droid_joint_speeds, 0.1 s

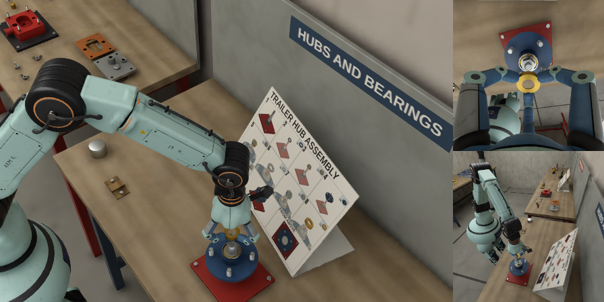R joints 39 29 92 4 54 90, 413 -334 186, 0 0 -100, -67 -75 0, 31, tips 0 -24 132, 21 11 131, -20 11 131. Torso joints 309. Base. Camera 1 -876 1242, 40 54 -75, 80 -60 -1

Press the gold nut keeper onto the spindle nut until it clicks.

[0.00, 0.00, 0.00, 0.00, 0.00, 0.00, 0.88, 0.000, 0.000, 0.000, 0.000, 0.000, 0.000, 0.000, 0.000, 0.000, 0.000, 0.000, 0.000, 0.00]
